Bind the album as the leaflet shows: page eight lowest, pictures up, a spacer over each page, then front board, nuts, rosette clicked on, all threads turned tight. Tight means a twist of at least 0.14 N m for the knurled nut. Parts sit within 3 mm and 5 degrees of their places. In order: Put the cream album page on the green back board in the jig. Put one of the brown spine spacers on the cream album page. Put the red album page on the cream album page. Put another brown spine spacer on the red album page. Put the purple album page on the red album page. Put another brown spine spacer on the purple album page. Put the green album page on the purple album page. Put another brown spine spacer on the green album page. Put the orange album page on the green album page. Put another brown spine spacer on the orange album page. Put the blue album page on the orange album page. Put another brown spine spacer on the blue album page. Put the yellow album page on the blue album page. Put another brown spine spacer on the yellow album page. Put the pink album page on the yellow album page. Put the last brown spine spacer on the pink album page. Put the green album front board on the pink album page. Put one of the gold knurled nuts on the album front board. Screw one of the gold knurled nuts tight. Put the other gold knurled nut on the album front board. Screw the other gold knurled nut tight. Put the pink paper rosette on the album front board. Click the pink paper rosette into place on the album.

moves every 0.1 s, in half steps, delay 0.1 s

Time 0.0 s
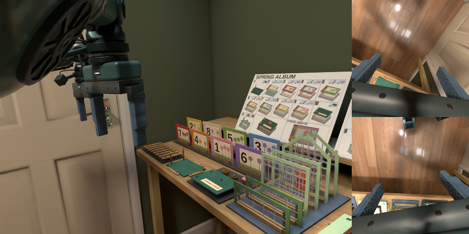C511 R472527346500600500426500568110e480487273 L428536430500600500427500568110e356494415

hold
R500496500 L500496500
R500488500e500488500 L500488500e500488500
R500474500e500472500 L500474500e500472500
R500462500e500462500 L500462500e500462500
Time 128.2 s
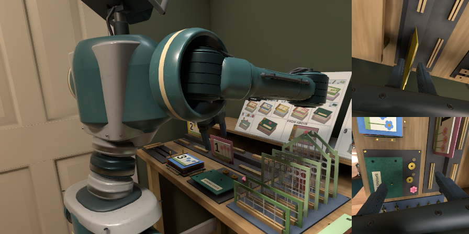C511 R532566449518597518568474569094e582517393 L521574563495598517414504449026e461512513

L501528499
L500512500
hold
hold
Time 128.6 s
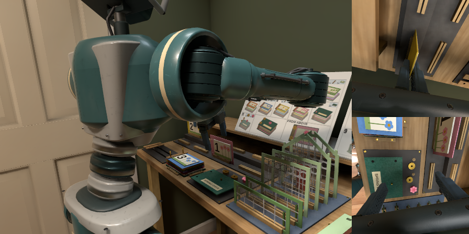C511 R532566449518597518568474569094e582517393 L521579563495598517414505449006e462515513

hold
L499496501
L499480501
L500458500
L500430497
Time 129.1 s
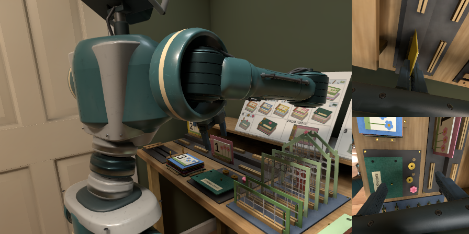C511 R533566449518597518568475569094e582517393 L521577563495598517414504449005e462514513

L500410497
L501404496499498501500
L502410483497496503500
L506440452493490507500
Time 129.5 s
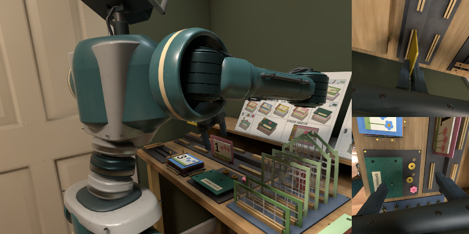C511 R532566449518597518568475569094e582517393 L521560563495598517414504448005e460506514

R499498501503500500500 L507470423486482512500
R495494512507498495500 L512490403484478515500
R491490522512494492500 L512496395482476516500
R486484533519490488500 L513498390482476516500
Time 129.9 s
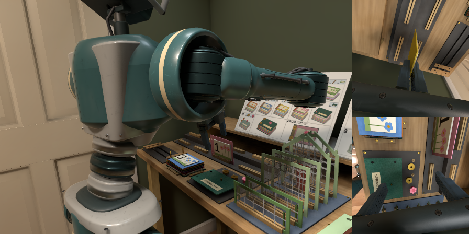C511 R532566450519596520567472569094e581517393 L523551548486599508421493439005e462502514

R481478545523488483500 L514498392481476515500
R477472552529486480500 L514498389481476515500
R477472555530484479500 L513498390481476515500
R476470554532484480500 L516498390482476516500
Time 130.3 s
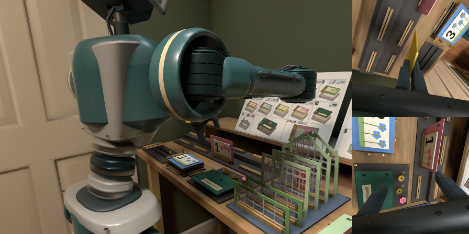C511 R528561459528588538556453568094e578515400 L526550523474596491436476427005e468504511

R476470554532484480500 L516496390482476516500
R476470554532484480500 L514496394481476515500
R476470554529486480500 L513496402482478514500
R476470551529486480500 L512496422486482512500
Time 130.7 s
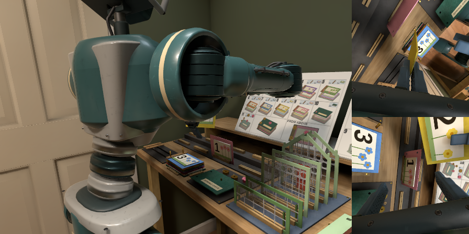C511 R523555471534571561539430560094e573512408 L529550499466590473453459422005e473508507

R477472547527486482500e477474528 L507498444489486509500e510416492
R481478536521488486500e481468524 L504500471
R487484523514492491500e484470518 L501498493
R494492513508496497500
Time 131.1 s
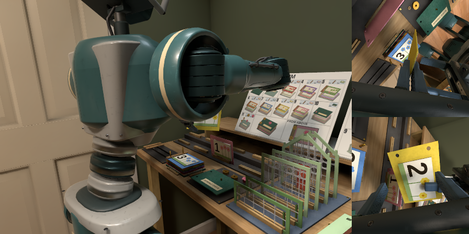C511 R518549481536553577523415548094e568506415 L531549487463585463464450421005e476499506

L500500503500500500500
R500500500500500500500
hold
R501500501
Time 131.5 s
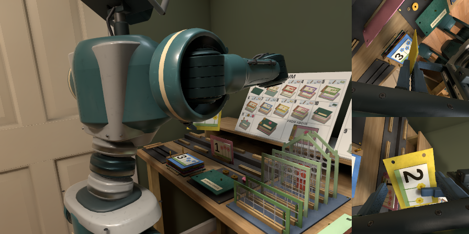C511 R517548483535550579521413545094e567505416 L531549487464585462465450421005e476498506

R505504512
R508508524501500501500
R510510525
R509510519
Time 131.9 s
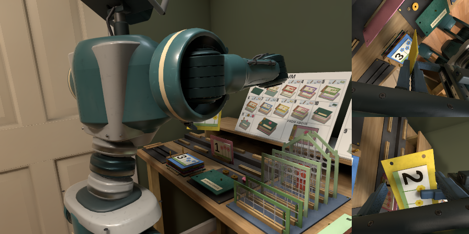C511 R518549486535550579521413545094e567505416 L531549487464585462464450421005e476498506

R506510514
R505508510500500500460
R502504507500500500460
R502502504500500500460
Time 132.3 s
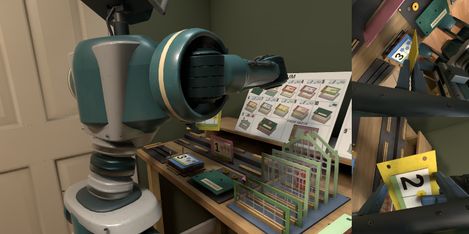C511 R520551489535550579521413545092e567506416 L531549487464585462464450421005e476498506

R501500501500500500460
R500500500500500500460
R500500500499500501490
R500500500499500501490
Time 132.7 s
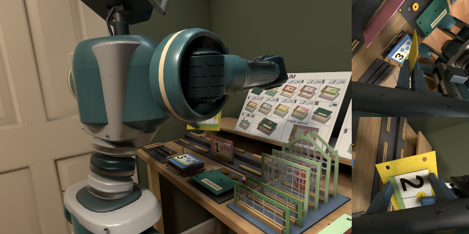C511 R520551490535550579521413545071e567506416 L531549487464585462464450421005e476498506

R500502500500500500490
hold
R500500500
hold
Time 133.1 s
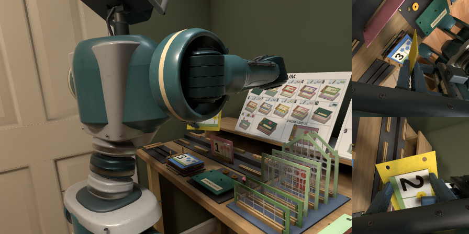C511 R520551490535550579521413545071e567506416 L531549487464585462464450421005e476498506

hold
L500498500500500500521
L501498501
hold
L501498501
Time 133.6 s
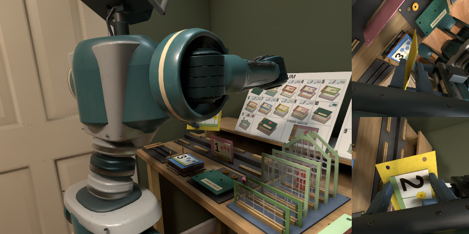C511 R520551490535550579521413545071e567506416 L531549487464585462464450421024e476498505

L507484507
L514466515e515474486
L517450526501502499500e517460481
R499502499499502501500 L512446538503504497500e513462482
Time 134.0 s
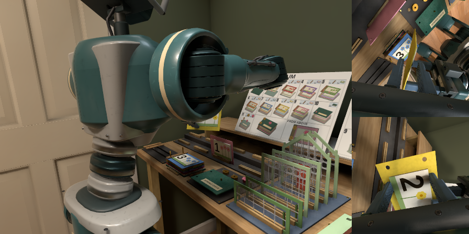C511 R520551490535550579521413545071e567506416 L533544489464585462464450421026e478495504

R496506496495504506500 L484474553507510490500e478464510
R491512495488508511500 L451508569510516482500e433472542
R485522492480514517500 L433526577512518478500e408486554
R481528488474518523500 L432530576512520478500e405496549
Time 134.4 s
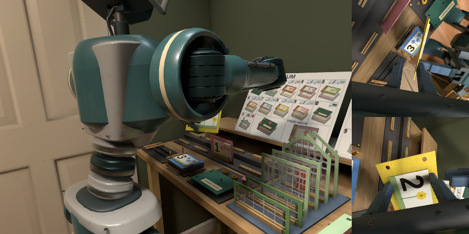C511 R519553489536557574529418550071e567507416 L527541502469590470453459422026e473487506

R482532484470520524500 L433532571512520478500e406502542
R481532483469520526500 L434534567510518480540e405504533
R478532483469520526500 L432538563510518482540
R475532483470520527500 L431544559511516485540
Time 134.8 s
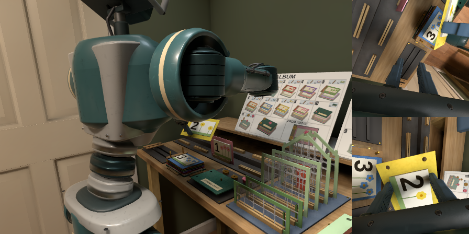C511 R514560485532578553551438560071e563512419 L512548517481596482436474428033e452487516

R476532481470522527500 L430552550508514488540
R475530483469522526500 L429556543507514490540
R475528483469520526500 L428560538507512490540
R475528483470520527500 L428564535507512493540
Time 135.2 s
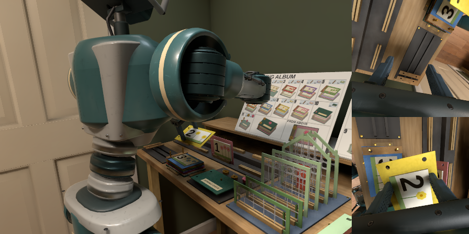C511 R509567481521594528571465561071e559518421 L497560528489599489426485434069e433492519

R475528483470520527500 L430566533505512494536
R475528483472520526500 L430566533505512494500
R477532493477516520500 L428566532507512493500
R482536502486510512500 L428566532507510493500
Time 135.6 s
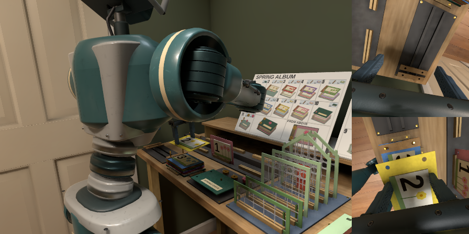C511 R503573478504600505584494554071e555524422 L481574535494600495420492441105e417498519

R486538509493504505500 L431564532505510494500e447516484
R489536512 L435558530505510494500e454512485
R495522509 L449546524505508494500
L463534518503506497500
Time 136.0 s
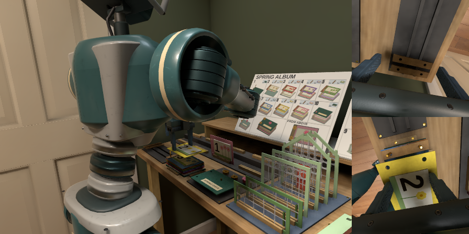C511 R500581480500600500586500552071e550528424 L466588542499600499415498447110e405503516

R501500501 L481516509501504499500
hold
hold
hold
R495504509501500501500
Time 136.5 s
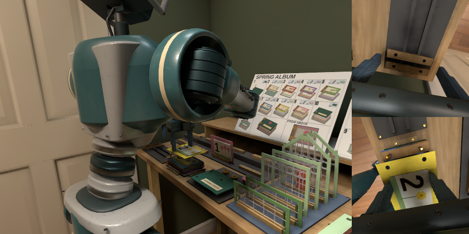C511 R500581480501600500586499552071e550529424 L462591543500600500414500449110e402504514

R490508518
R490508518
R494504513
R497506506
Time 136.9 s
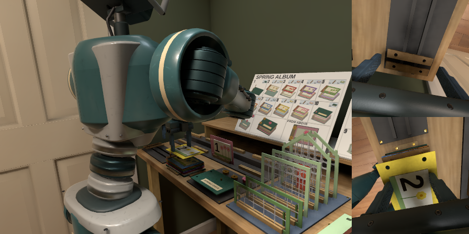C511 R499582483500600501586500552071e548529425 L462591543500600500414500449110e402504514

R500510500
R500514500
R500514500
R500510500
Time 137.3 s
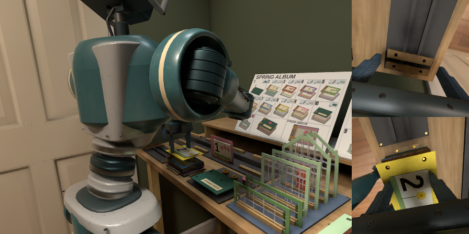C511 R499584484500600501586500552071e547529425 L463591543500600500414500449110e402504514

hold
hold
hold
R500512500 L500516500
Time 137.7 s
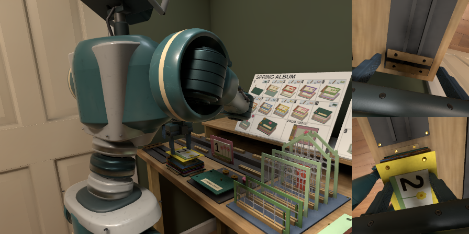C511 R499586484500600501586500552071e547530425 L463591543500600500414500449110e402504514

R500524500 L501530499
R500526500 L501536499
R500518500 L500532500
R500510500 L499524501
